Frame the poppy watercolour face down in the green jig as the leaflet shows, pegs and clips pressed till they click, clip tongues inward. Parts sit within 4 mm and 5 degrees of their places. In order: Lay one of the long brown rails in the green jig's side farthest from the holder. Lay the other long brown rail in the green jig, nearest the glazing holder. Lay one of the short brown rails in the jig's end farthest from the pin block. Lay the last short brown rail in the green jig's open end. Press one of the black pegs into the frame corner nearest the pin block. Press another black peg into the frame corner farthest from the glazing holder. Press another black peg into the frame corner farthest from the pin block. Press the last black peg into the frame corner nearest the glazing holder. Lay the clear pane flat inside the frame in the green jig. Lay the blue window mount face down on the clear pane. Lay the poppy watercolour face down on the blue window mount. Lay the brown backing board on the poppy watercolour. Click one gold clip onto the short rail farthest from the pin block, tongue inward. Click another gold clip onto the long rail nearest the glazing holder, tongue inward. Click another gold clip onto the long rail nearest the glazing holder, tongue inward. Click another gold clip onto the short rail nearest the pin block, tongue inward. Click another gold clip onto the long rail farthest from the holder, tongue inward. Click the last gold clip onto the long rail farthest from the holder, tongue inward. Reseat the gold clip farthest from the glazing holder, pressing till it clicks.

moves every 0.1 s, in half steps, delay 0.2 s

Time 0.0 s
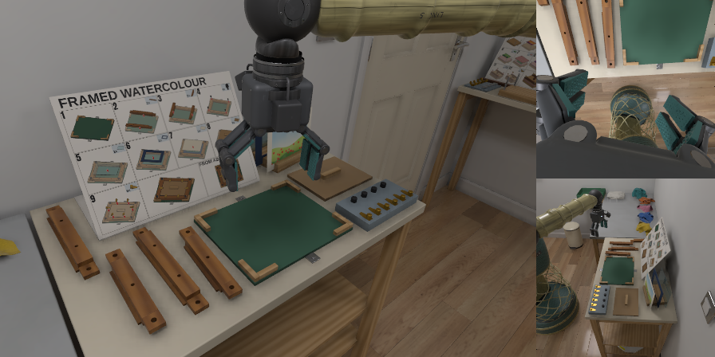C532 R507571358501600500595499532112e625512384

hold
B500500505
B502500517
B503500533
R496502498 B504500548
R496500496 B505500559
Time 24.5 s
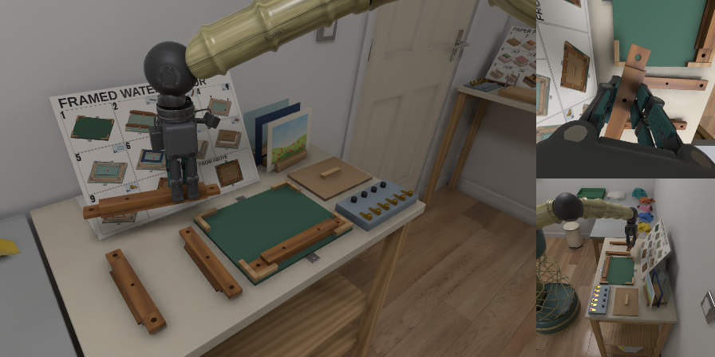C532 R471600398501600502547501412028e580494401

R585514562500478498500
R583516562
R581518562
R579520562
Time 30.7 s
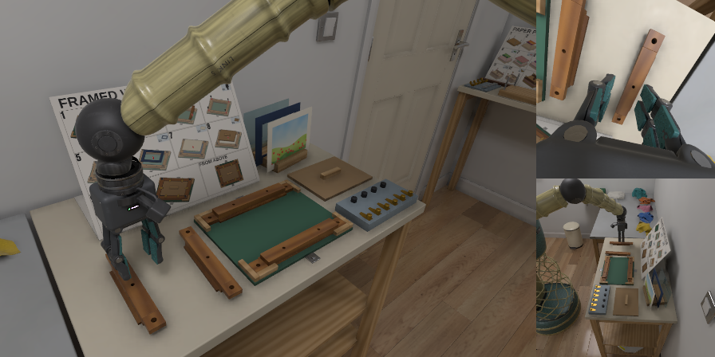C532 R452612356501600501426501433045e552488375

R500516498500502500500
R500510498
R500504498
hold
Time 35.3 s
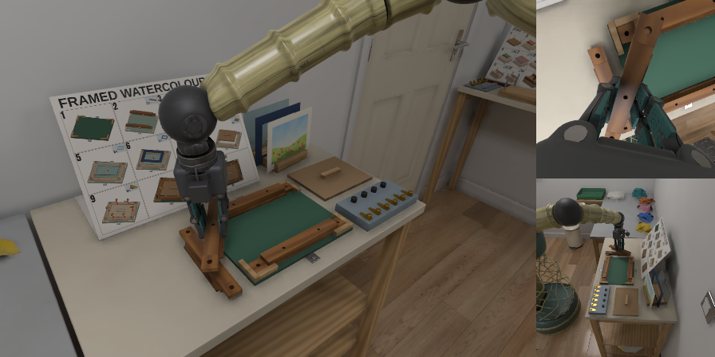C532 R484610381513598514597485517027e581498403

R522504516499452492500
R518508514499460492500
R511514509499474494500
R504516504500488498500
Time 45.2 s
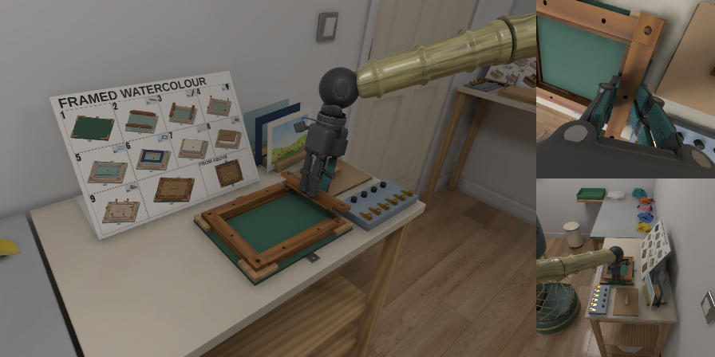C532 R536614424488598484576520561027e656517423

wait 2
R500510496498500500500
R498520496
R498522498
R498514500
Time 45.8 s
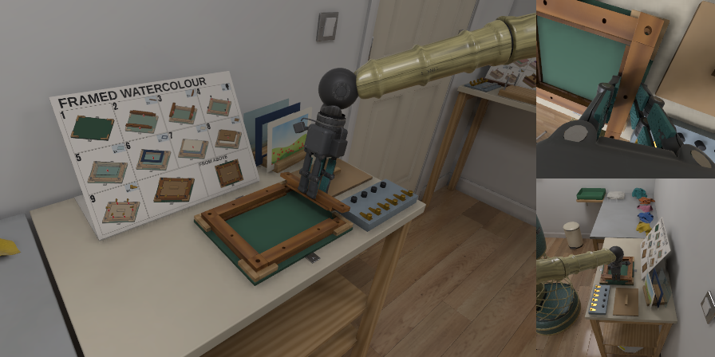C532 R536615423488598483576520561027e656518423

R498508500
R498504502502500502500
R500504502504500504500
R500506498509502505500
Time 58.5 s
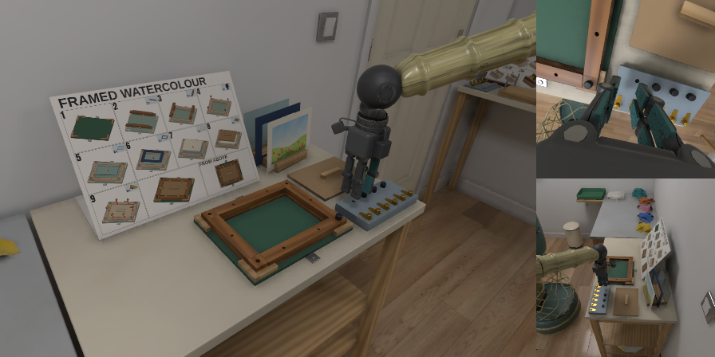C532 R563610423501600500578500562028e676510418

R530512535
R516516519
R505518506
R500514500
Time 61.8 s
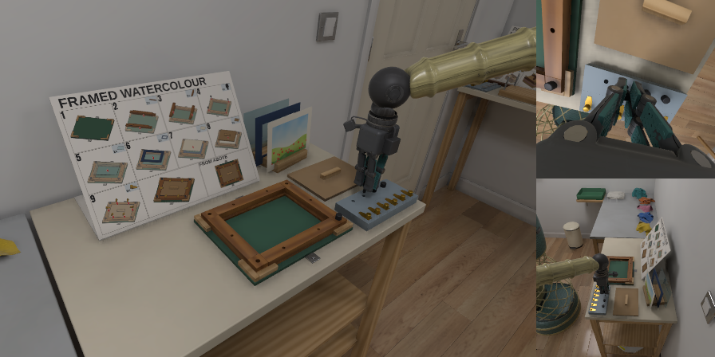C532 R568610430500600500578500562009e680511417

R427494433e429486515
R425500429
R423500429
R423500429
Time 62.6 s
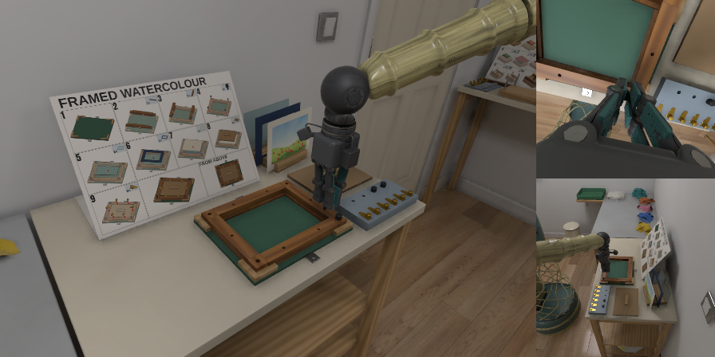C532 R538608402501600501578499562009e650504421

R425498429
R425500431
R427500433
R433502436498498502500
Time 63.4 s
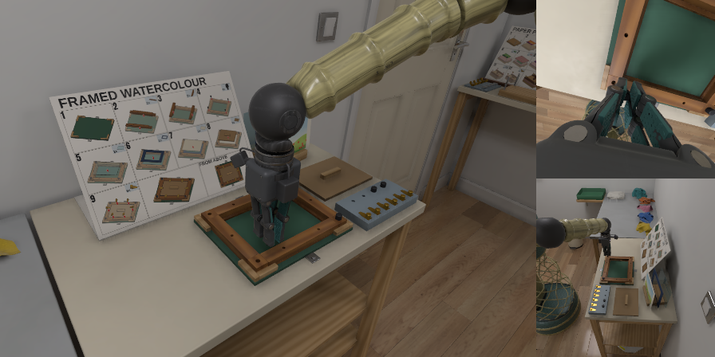C532 R507609372501600500578499563009e608502415

R493516493
R500512500
R500508500
R500504500
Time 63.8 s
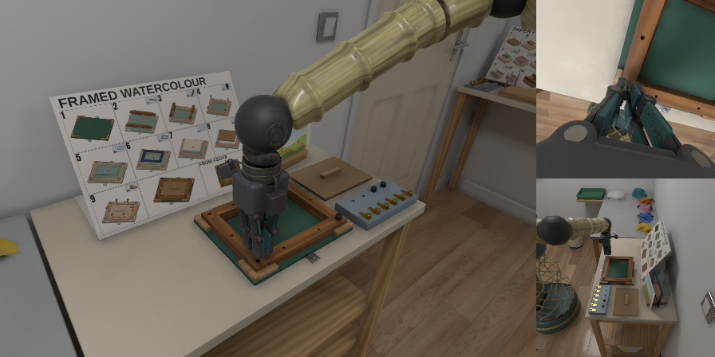C532 R504612370501600500578499563009e604503415

hold
hold
R502500500
hold
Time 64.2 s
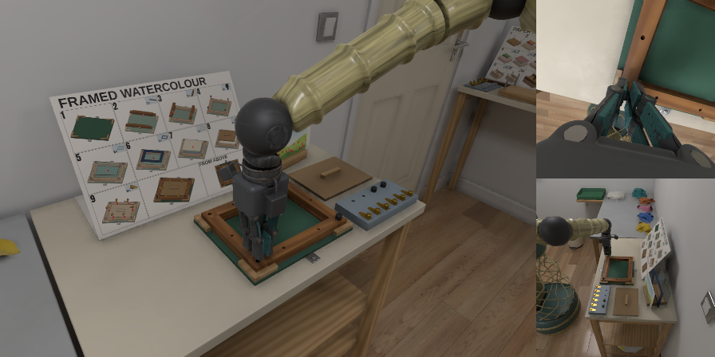C532 R504613370501600500578499563009e604504415

R500500500
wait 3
R502502498
R502504498
R502508500
R500512498
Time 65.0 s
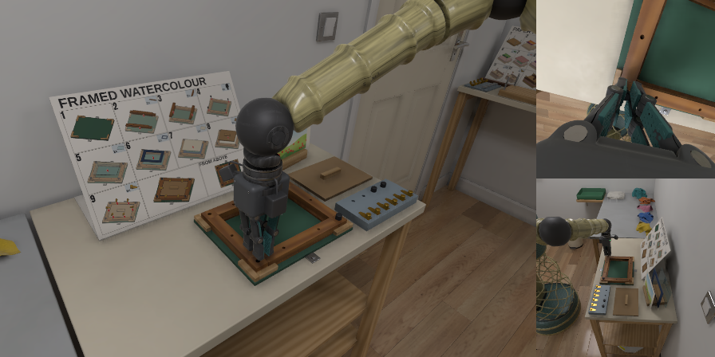C532 R505613370501600500578499563009e604504415

R500514498
R500514498
R500518498
R500526498
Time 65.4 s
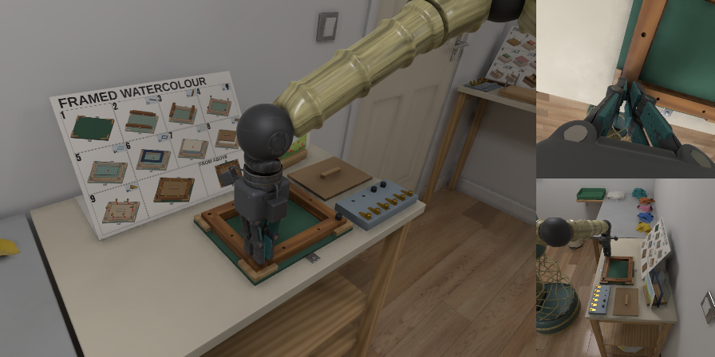C532 R505616370501600500578499563009e603505415

R500530498
R500528500
R500524500
hold
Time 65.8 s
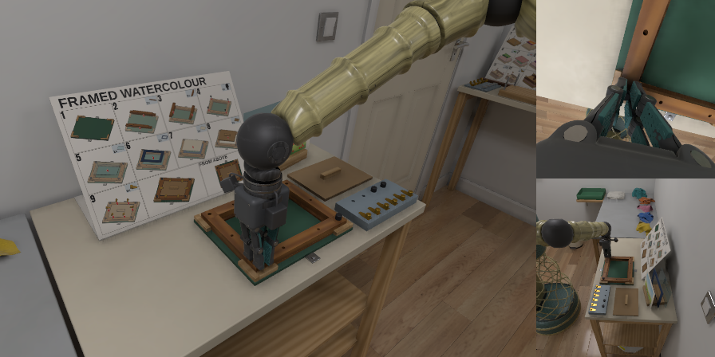C532 R505619370501600501578499563009e602507415

hold
R500510500
R500502500498500500519
R500500500
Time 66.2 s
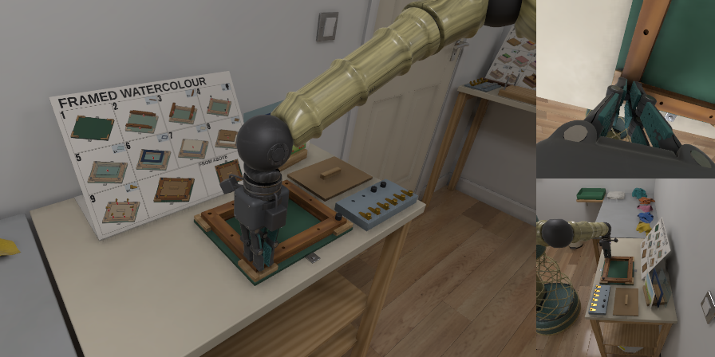C532 R505619370501600501578499563009e602507415

R500498498
R502498500
R502496500
R500478500
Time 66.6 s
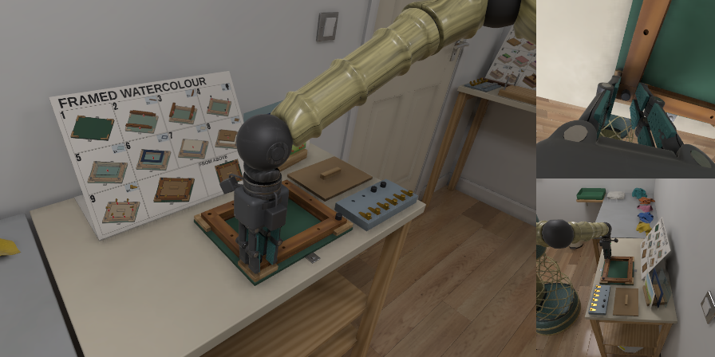C532 R505619370501600500578499563028e602507415

R502460504
R526456523
R553464545
R571480563
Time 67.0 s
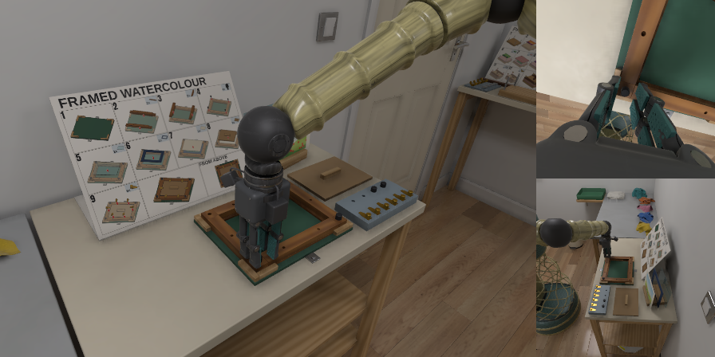C532 R505615370501600500578500563028e604504415

R578494573e601506520
R580500574e606510517
R584500574e601508510
R584498574e601508506
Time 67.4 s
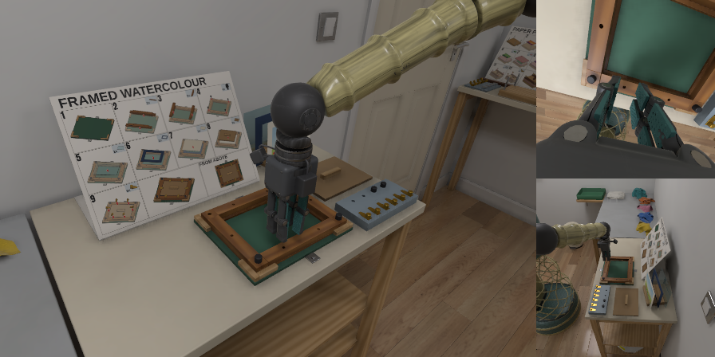C532 R519610383500600500578500563028e623503419

R584498576e601510502
R584500576e598512498
R582500574e596514494
R582500574502502498500e592514491
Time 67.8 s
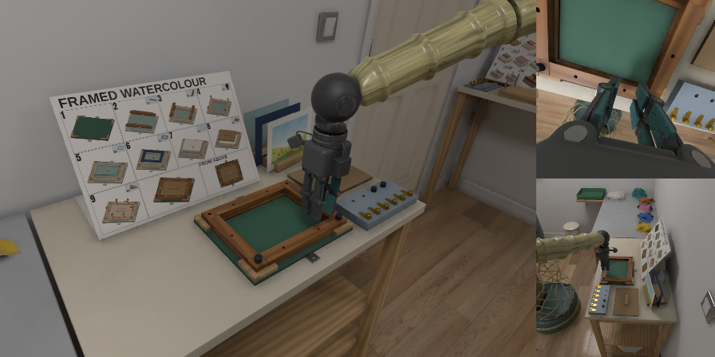C532 R537610400500600499578500563028e646505421

R582500574e587514487
R582498574e587520485
R582498574e585522483
R577502569e571520483
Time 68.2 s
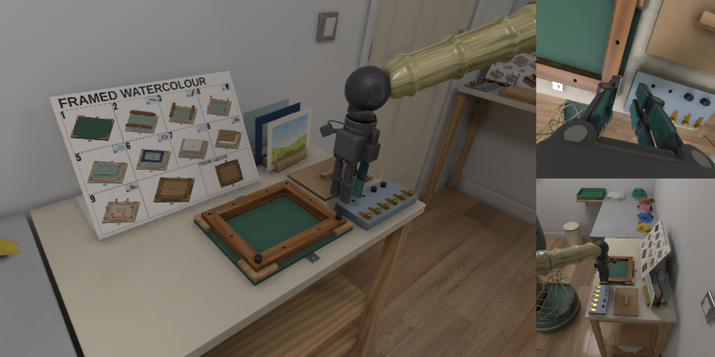C532 R555610417500600499578500562028e668508419

R568504561
R555506549
R542508538
R524514522
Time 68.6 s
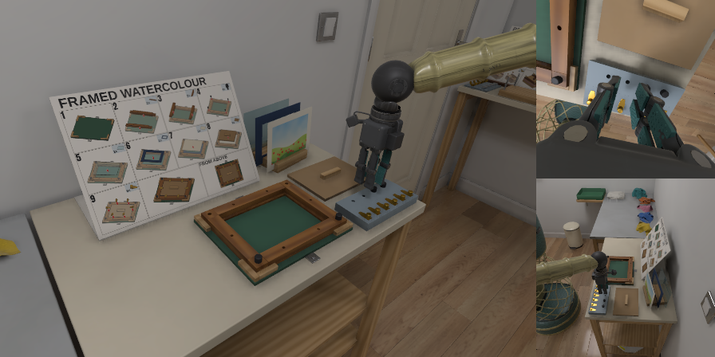C532 R574610434500600499578500562028e687514415

R509518509
R500516502
R498510498
R500504498
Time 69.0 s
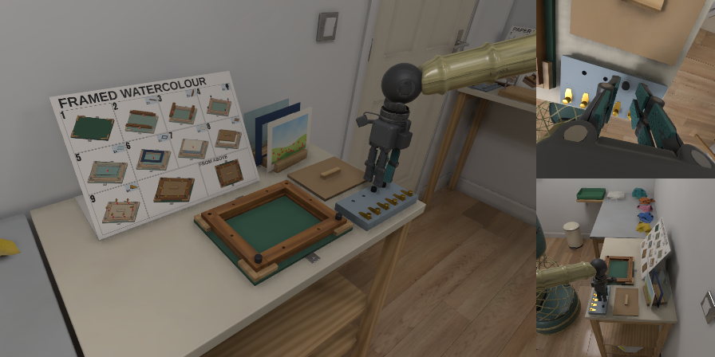C532 R578614438501600499578500562028e689515414

hold
R498500498
hold
hold
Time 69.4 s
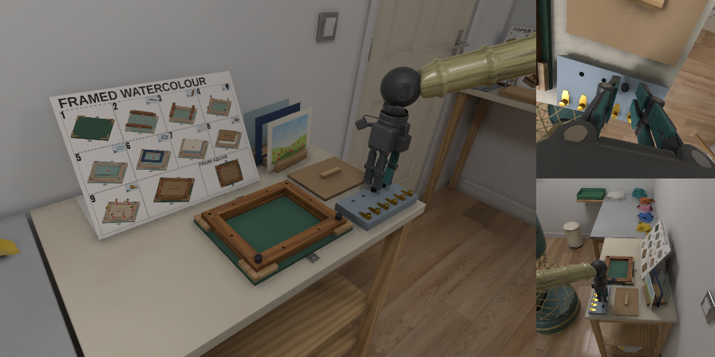C532 R578615438501600500578500562028e689515414

hold
hold
R498510500
R496522502
R496524502
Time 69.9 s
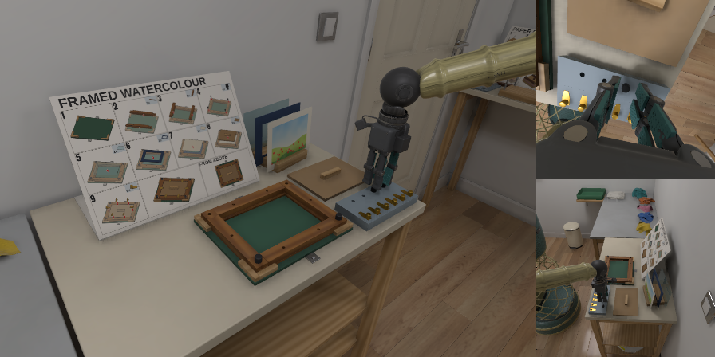C532 R578615438501600500578500562028e688515415

R498520500
R502512500
R502506500
R498502498
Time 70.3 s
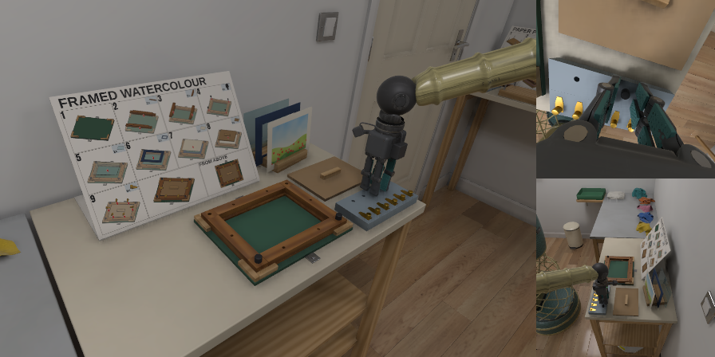C532 R578620439501600500578499562028e686516415

hold
hold
R500498498502500500472
hold
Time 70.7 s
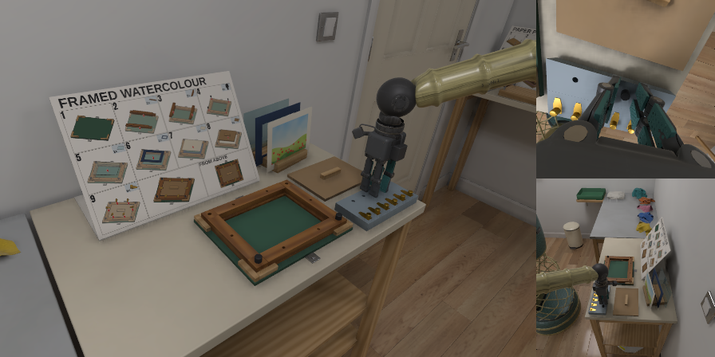C532 R578621439501600500578499562028e686517416

hold
hold
hold
hold
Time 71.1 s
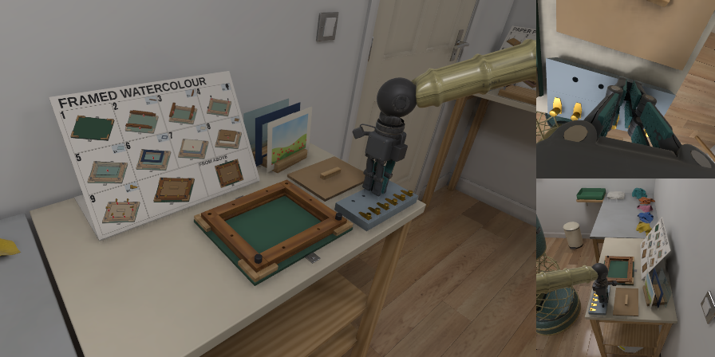C532 R578621438501600500578499562009e686517416

R498464500
R492430499
R467432487
R435456476
R411482473
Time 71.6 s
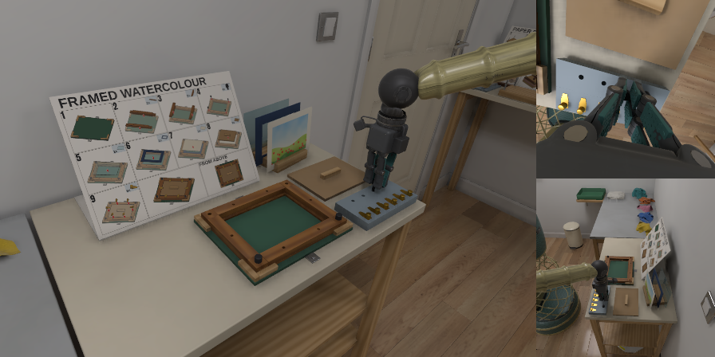C532 R577613439501600501578499562009e688514415

R400496470e410484523
R398500466
R398498466
R396498466
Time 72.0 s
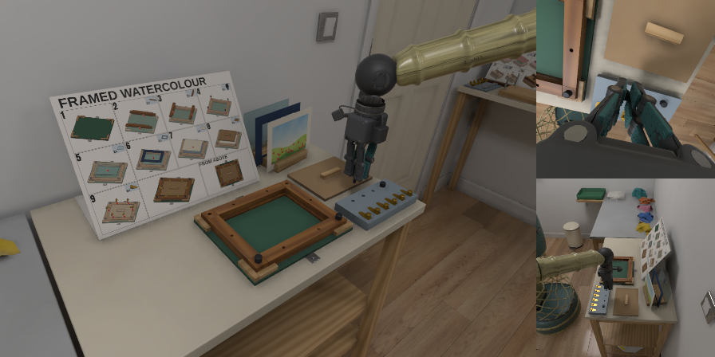C532 R557608432502600500578498562009e666508420

R396500464
R396500466
R396500466498498502500
R398500466
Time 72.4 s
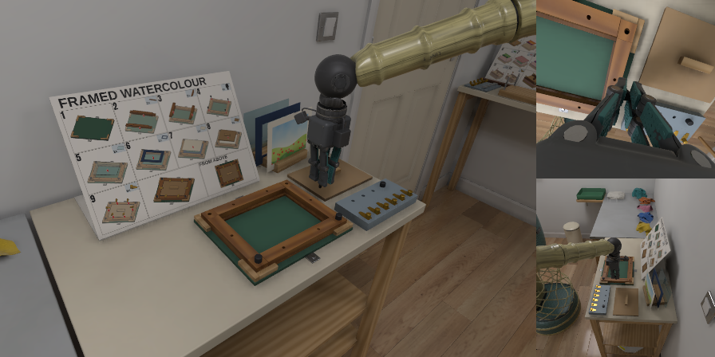C532 R534608424502600501578498562009e643505421

R398500466500500502500
R398498468
R398500468
R398500466
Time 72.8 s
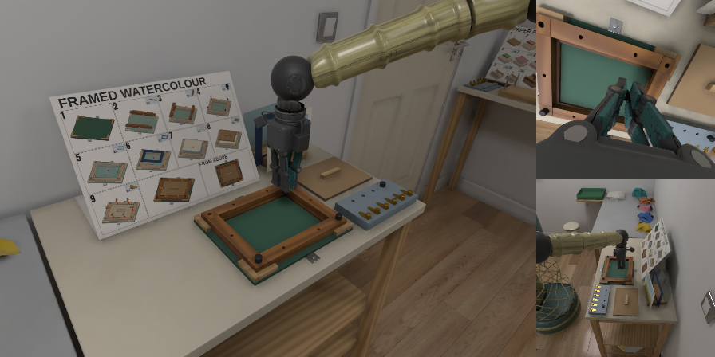C532 R515608417501600500578499563009e626506420

R400500468
R409502471
R419504474
R436508478
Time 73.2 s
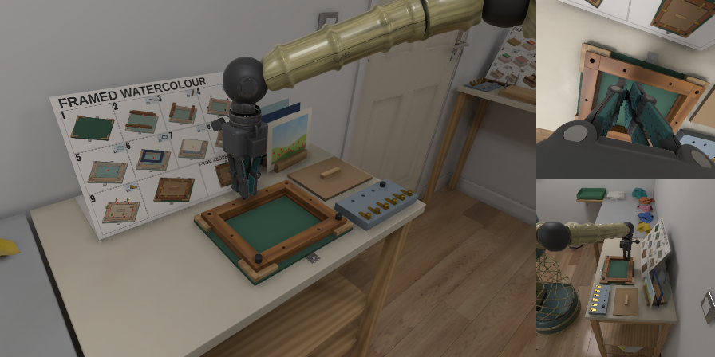C532 R492608410501600500578499562009e605507416

R450510485
R473514493
R492518497
R500516498
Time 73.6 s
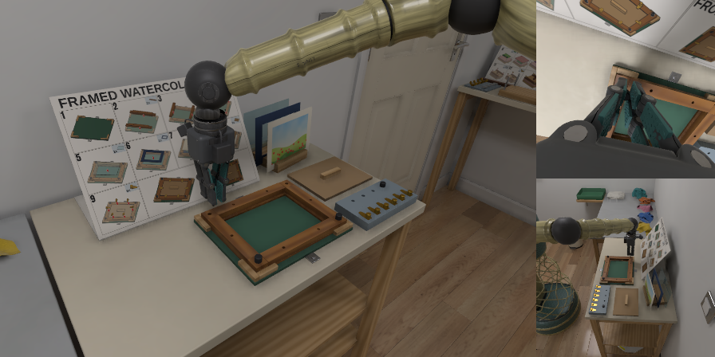C532 R478610405501600500578499563009e590510411

R500510500
hold
hold
hold
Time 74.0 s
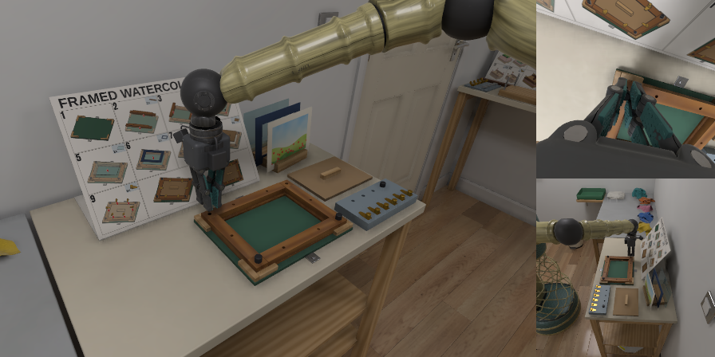C532 R476613405501600500578499562009e589512411

R502500502
hold
hold
hold
hold
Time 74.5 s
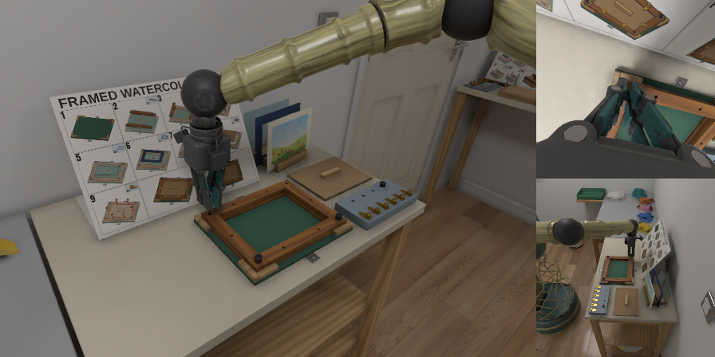C532 R477613405501600500578499563009e589512411

hold
R500500496
R500502496
R500508496
R498512498
R498512498
R500514500
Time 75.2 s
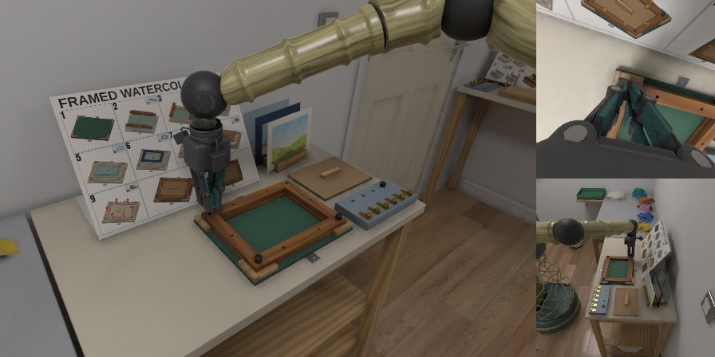C532 R477614404501600500578499562009e588513411

R502520500
R500526498
R500530498
R500530498
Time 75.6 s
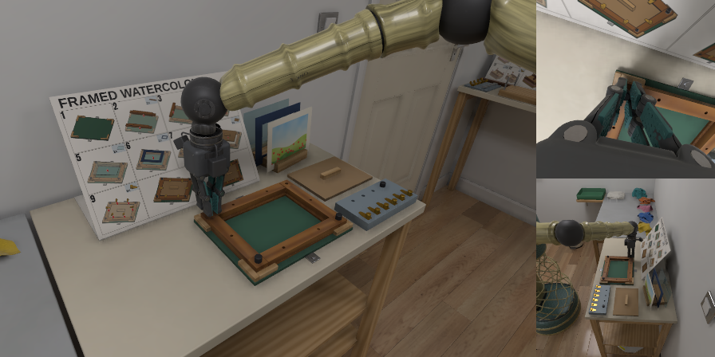C532 R476618404500600500578500562009e588515411

R502526500
hold
hold
R500510500
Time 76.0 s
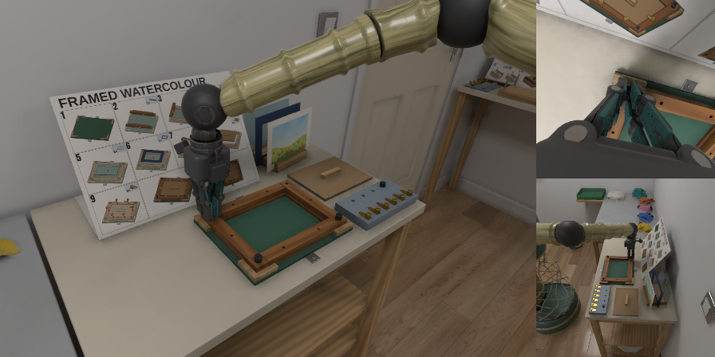C532 R476619404500600501578499562009e587516411

R500500500500500500519
R500498498
hold
R502498500
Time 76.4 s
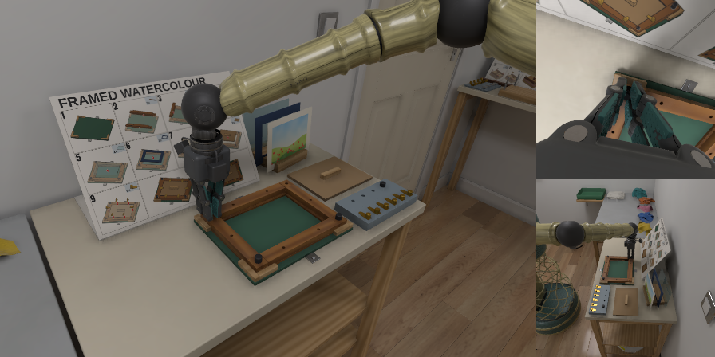C532 R476619404500600501578499562025e588516411

R502496502
R502478502
R504460502
R531456509
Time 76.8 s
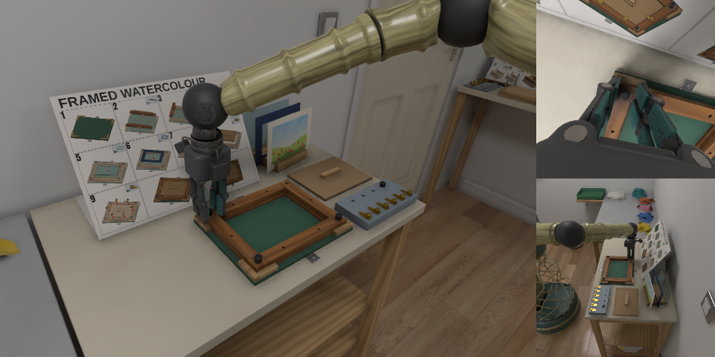C532 R477618404500600501578499562028e588515411

R562464520
R585478530
R596494533
R598500534
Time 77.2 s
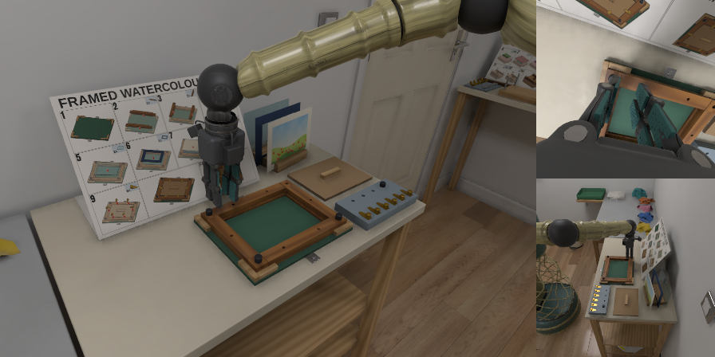C532 R486610408500600501578499562028e596510414

R600500534
R600498536
R600498536
R602500536
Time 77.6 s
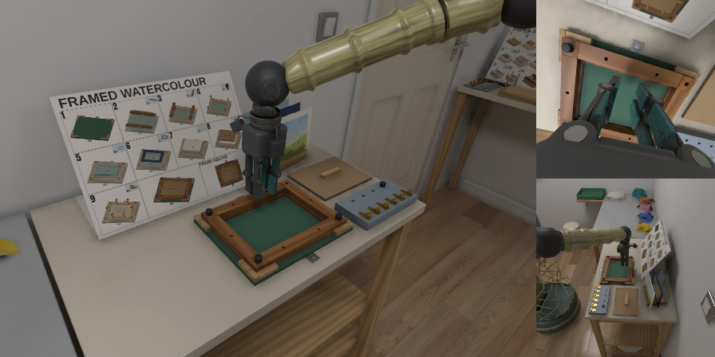C532 R510609417499600501578500562028e622507420

R600500536
R600498534
R600500534
R598498534
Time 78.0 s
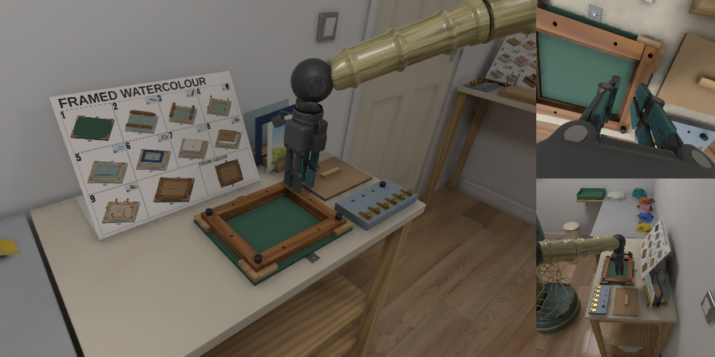C532 R529610424500600501578500563028e639507421

R600500534
R600500534
R598498534
R596498533
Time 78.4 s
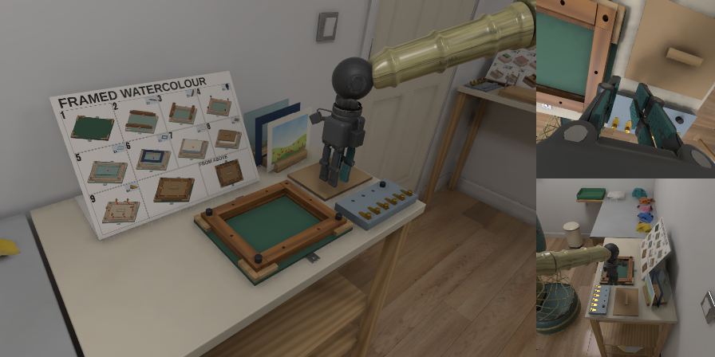C532 R554609433500600500578500562028e667509420

R594498533
R587502529
R577504526
R564508522500502498500
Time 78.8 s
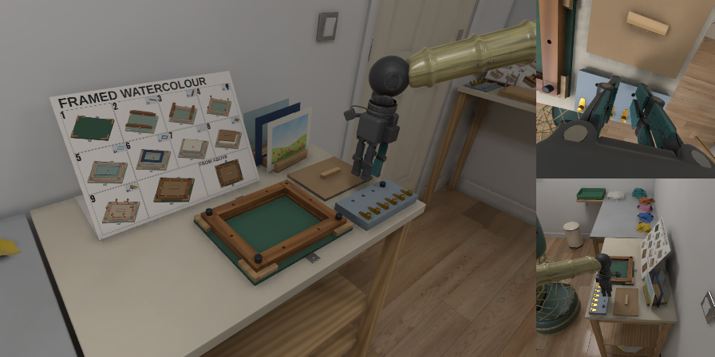C532 R575609440499600500578500562028e686513415

R548510517
R525514510
R508516503
R500514500
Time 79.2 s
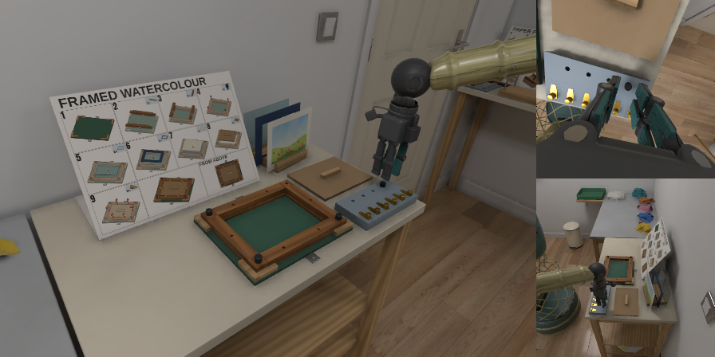C532 R585612444500600500579500562028e695516412

R498508498
hold
R500500498
R498500498
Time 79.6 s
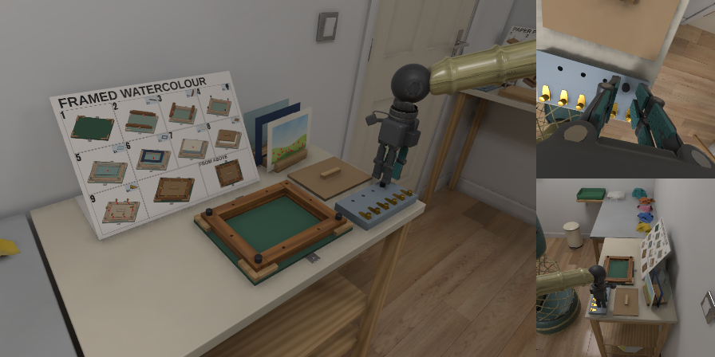C532 R586614445500600500579500562028e695516412

Re498508502
hold
hold
hold
R498512502
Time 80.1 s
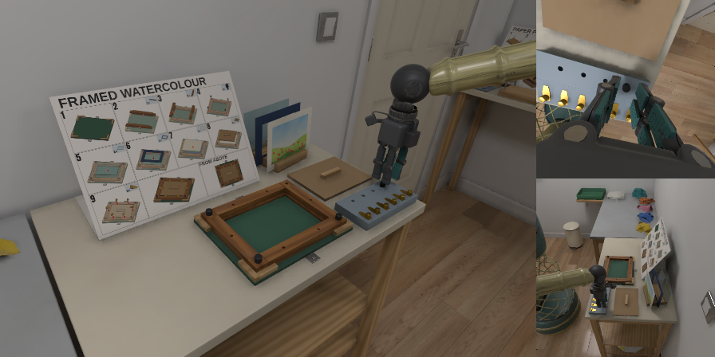C532 R585614444500600500579500562028e695517412

R498524504502498498500
R500526502
R500520500500500500500
R502514498
